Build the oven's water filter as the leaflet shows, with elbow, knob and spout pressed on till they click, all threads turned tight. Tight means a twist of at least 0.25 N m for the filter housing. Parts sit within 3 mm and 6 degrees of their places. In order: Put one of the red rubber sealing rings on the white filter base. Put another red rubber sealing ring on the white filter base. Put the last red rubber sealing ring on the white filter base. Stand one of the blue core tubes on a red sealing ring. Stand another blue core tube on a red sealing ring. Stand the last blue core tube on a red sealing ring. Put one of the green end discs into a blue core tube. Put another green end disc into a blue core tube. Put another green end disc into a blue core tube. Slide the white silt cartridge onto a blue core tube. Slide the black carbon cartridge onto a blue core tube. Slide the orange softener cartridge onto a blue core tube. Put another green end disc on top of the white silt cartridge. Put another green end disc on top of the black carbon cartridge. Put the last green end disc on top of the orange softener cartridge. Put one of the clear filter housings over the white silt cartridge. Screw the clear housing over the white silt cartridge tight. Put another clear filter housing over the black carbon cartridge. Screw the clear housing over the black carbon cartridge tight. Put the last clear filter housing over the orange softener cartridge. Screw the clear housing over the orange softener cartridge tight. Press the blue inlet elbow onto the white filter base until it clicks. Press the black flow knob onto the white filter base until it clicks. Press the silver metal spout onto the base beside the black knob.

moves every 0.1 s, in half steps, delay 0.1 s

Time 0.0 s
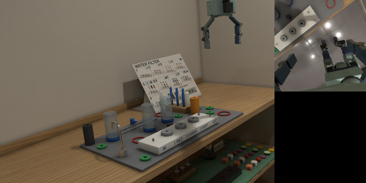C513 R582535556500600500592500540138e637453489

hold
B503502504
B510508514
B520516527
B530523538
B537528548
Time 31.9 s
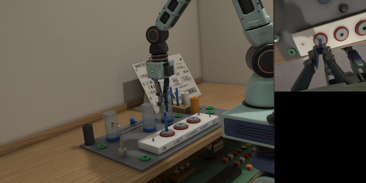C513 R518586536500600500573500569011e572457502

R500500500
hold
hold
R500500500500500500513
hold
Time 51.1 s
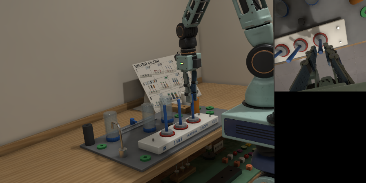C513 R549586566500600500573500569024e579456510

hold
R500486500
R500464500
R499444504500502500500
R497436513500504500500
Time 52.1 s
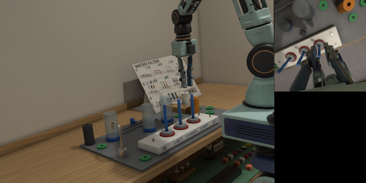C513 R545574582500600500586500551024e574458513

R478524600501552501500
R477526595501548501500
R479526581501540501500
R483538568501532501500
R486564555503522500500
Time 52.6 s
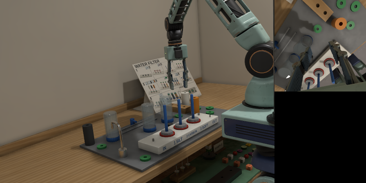C513 R539582606500600499599500512054e557471531

R491582540503512500500
R494588522501506501500
R498574509
R500552503
R500528500
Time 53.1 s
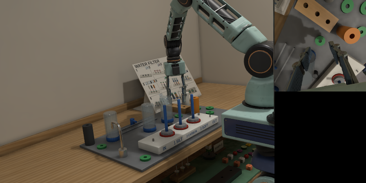C513 R538601612500600499600500505054e551482541

hold
hold
hold
hold
R500520500e489512503
R499540501
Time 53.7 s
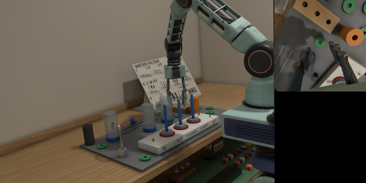C513 R538603612500600500600500506054e550483542

R499552501
R501554501
R500544500
R500530500
R500514500
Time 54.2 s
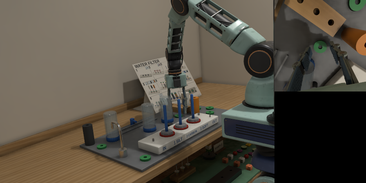C513 R538616612500600500600500506054e548489546

hold
hold
R500500500500500500477
hold
hold
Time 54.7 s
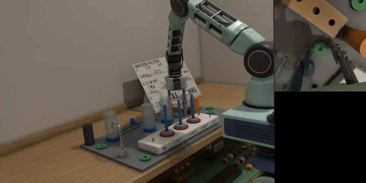C513 R538617612500600500600500506047e547489546

hold
hold
hold
hold
R500500500500500500490
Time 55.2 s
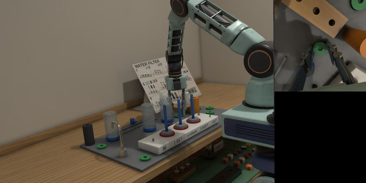C513 R538617612500600500600500506039e547489546

hold
hold
hold
hold
R500478500
R500450500
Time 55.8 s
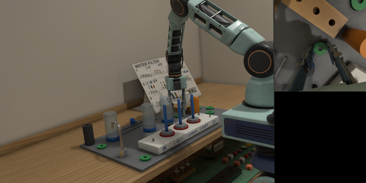C513 R538615612500600500600500506038e548488546

R499418499
R499400499
R500392500
R500396494
R495408479
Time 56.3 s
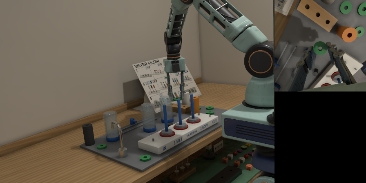C513 R538589611500600500600500506038e554476536

R489430458
R480450432e513462437
R475464408
R471478394
R471486388
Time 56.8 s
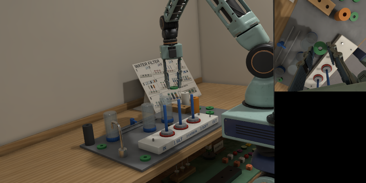C513 R533576591500600501600500506038e560465518

R469488387
R469488387
R469490387
R471492388
R469494387
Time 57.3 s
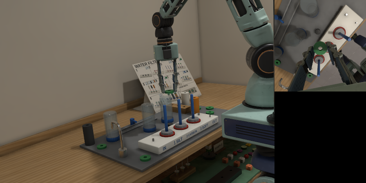C513 R524573560500600501600500506038e572457503

R469496390
R475504405
R480510423
R486516450499500501500
R493518472
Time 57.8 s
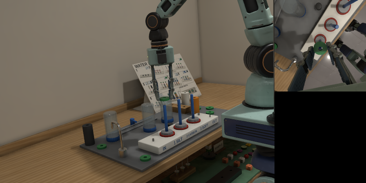C513 R518575537500600501600500506038e579455498

R497512489
R499504499
hold
hold
hold
R500504500
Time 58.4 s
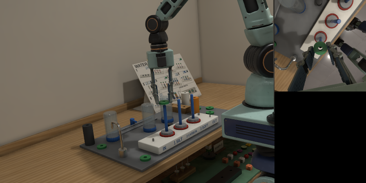C513 R518576536500600500600500506038e578455498

R500508500
R500512500
R500512500
R500512500
R500510500
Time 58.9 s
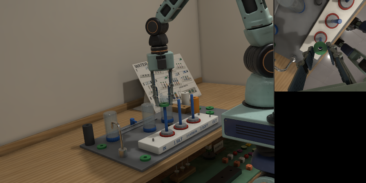C513 R518579536500600500600500506038e576455498

hold
hold
hold
R500522500
R500546500
R500564500
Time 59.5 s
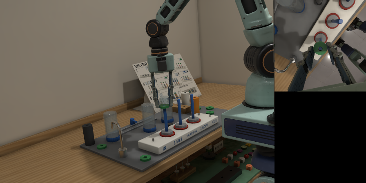C513 R518583536500600500600500506038e572457498

R500570500500500500500e440522498
R500570500
R500566500
R503554500
R500536500500500500512
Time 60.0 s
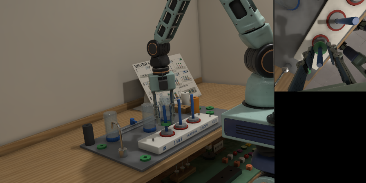C513 R518602536500600500600500506038e557463499

R499516499
R500504500
hold
hold
hold
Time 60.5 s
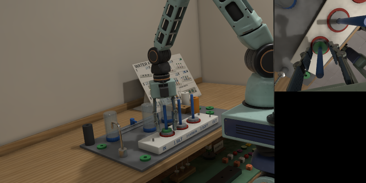C513 R518605536500600500600500506051e555464500

hold
hold
R500474500
R500446500
R500414500
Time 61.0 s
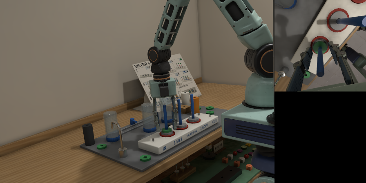C513 R518601536500600500600500506051e560461498

R499394499
R497392495
R492408488500502500500
R482440476499504499500
R471468461499508499503
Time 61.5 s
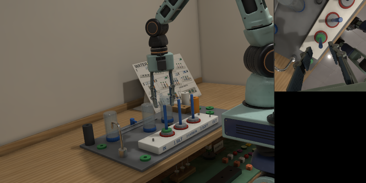C513 R516575534499600500600501505051e579455497

R455500439500514500500
R443520420500520500500
R437534412500522500500
R440544414500522500500
R449562425500518500500
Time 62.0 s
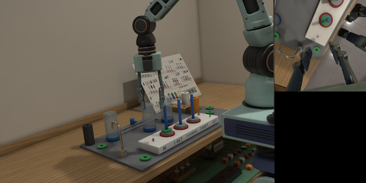C513 R503578515500600500599500489054e568458490

R458578439499514501500
R471586461e434534468
R485582478499504501500e442534478
R494562492
R499538499
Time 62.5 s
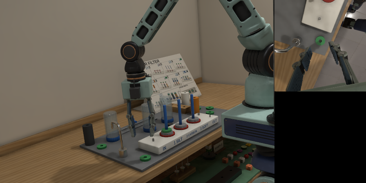C513 R495599503501600500598499479054e551467483

R501518501
hold
hold
hold
R500520500
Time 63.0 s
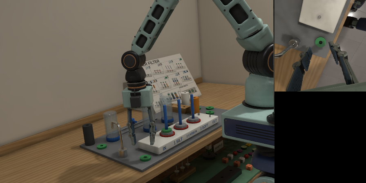C513 R494603503500600500598500479054e550468483

R501540499
R501552501
R501554501
R501544501
R501530499
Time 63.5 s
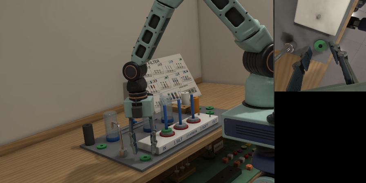C513 R495614503501600500598499479054e542474484

R500514500
R500504500
hold
R501500499500500500477
hold
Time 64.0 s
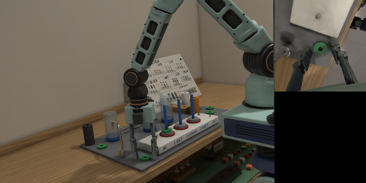C513 R495617503500600500598500479054e541475484

hold
hold
hold
hold
hold
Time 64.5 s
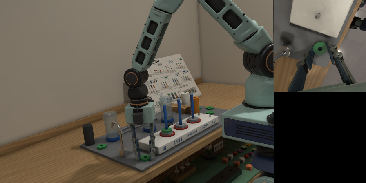C513 R495617503500600500598500479038e541475484

R499500501500500500490
hold
R500500500
hold
hold
hold
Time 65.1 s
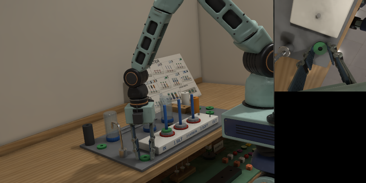C513 R495617503500600500598500479038e541475484

hold
Re502496513
Re501496523
R499486501
R500464500
R504436504
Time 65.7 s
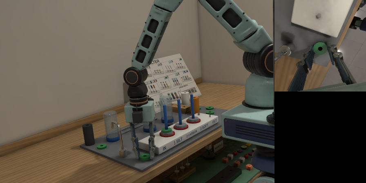C513 R495614503500600500598500479038e543472487

R508408509
R515396516
R521396527
R532404539
R541414553
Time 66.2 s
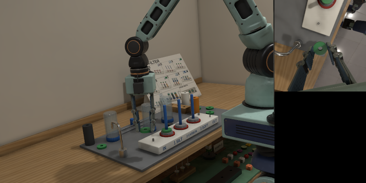C513 R500587509500600500598500480038e564460490

R550428564
R560442574
R566458583
R570468589
R575480593501500499500
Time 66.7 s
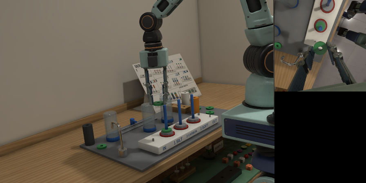C513 R516572529500600499598500480038e582454497

R575490593
R569502585
R557514572
R538522547
R520528526
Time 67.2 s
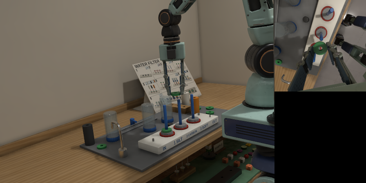C513 R533573550500600499598500480038e586454501

R508522509
R502510504
hold
hold
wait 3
R499504499
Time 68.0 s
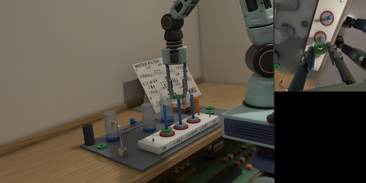C513 R534576551500600500598500480038e584454501

R499510499
R500512500
R500512500
R500510500
R500510500
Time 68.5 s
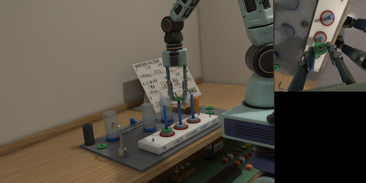C513 R534579551500600500598500480038e581454502

hold
hold
hold
R500522500
R500546500
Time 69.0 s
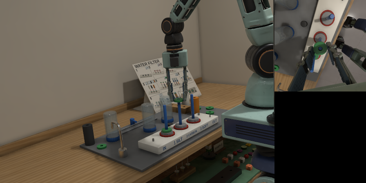C513 R534582551500600500598500480038e579455502

R499562499
R501570499
R500572500
R500566500
R500552500
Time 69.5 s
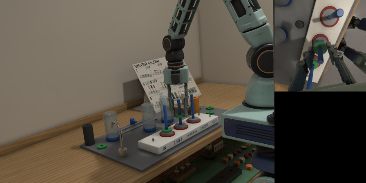C513 R534600551500600500598499480038e564460507

R500534500500500500513
R500518500
hold
hold
hold
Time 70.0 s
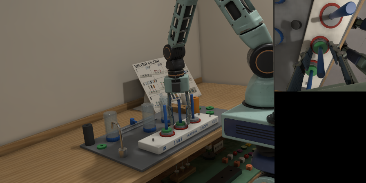C513 R534605551501600500598499480052e560463509

hold
hold
R500496500
R500474500
R500446500
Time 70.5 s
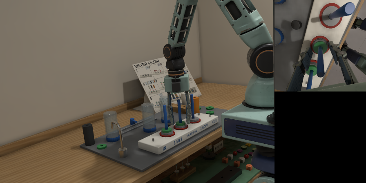C513 R533603551501600500598499479051e562461508

R500414500
R501392501
R507390507500498500500
R514402518500496500500
R526432537499492499500
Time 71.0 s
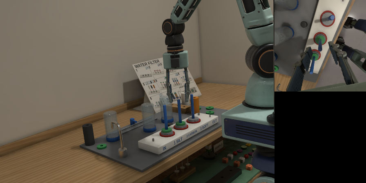C513 R535576552499600500598501481051e584454502

R539460556499488499500
R551492575499480499500
R562512590501472499503
R566522594501466499503
R568524595501462499500e447518544
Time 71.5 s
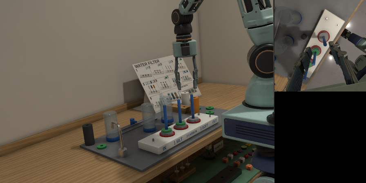C513 R549574573500600499600500502055e581455507

R569526597501462499500
R565530593501462499500
R566536594501464499500
R565542593501466501500
R559552584501472501500
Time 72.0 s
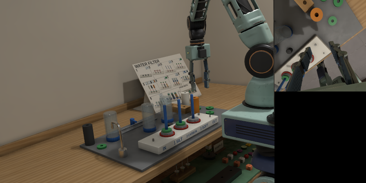C513 R567583598500600499594501535054e571463527

R552562573503478500500
R540570557503484500500
R526572540503490500500
R514558520
R503538505
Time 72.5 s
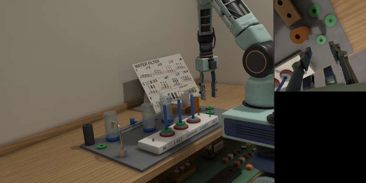C513 R577600612500600499588501547054e569474546

R500518500
hold
hold
hold
R499518499
R499540499
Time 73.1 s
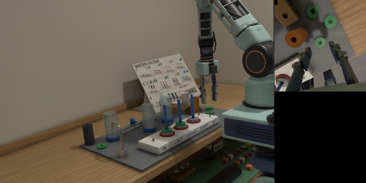C513 R577603612500600500588500547054e569476547

R500554500e487528526
R499554501
R500544500
R500530500
R500514500
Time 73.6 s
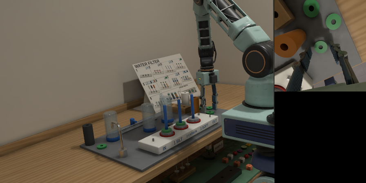C513 R577616612500600500588500547054e567482554

hold
hold
R500500500500498500476
hold
R500500500500500500500
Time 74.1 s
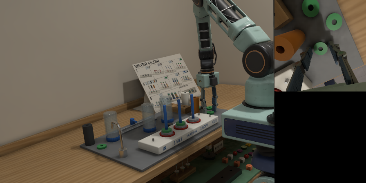C513 R577617612500600500588500548041e567482554

hold
hold
hold
hold
hold
R499474499
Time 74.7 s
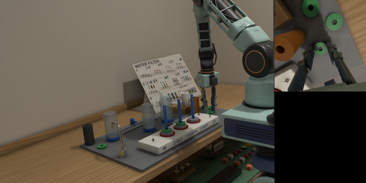C513 R577617612500600500588500547038e567482554

R498446496
R492416485
R483398471
R470392452
R461402436
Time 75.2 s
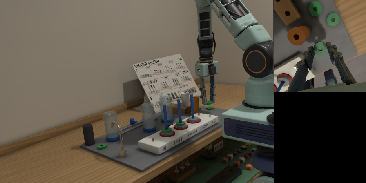C513 R574597608499600501588500547038e570469537

R454418422
R447430412
R442438406
R439446400
R444456407
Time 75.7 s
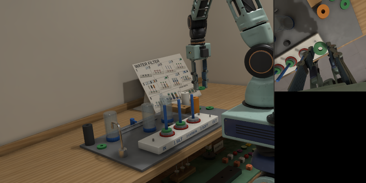C513 R561576585500600501588500547038e580456512

R448466417
R461490436
R472514453
R483526474
R492528491
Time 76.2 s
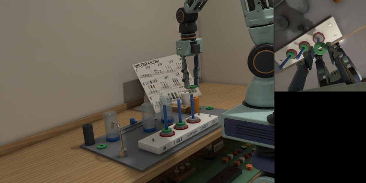C513 R550573567500600500588500547038e587454505

R497518497
hold
hold
hold
R500502500
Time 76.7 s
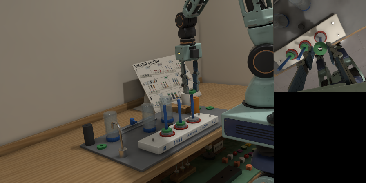C513 R549576566500600500588500547038e585454506

R500506500
R501510501
R501510501
R500510500
R499510499
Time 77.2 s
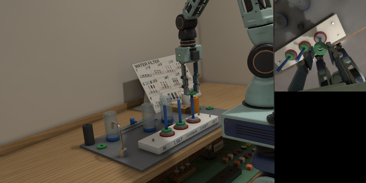C513 R549579566500600500588500547038e584454506

R500510500
hold
hold
hold
R500522500
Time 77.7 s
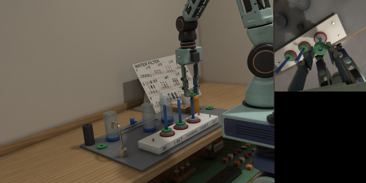C513 R549580566500600500588500547038e583455507

R500546500
R499562499e447516520
R499570499
R500572500
R501568501
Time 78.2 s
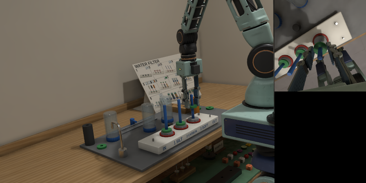C513 R549596566500600500588500547038e570459514

R500552500
R500534500500500500513
R501516499
hold
hold
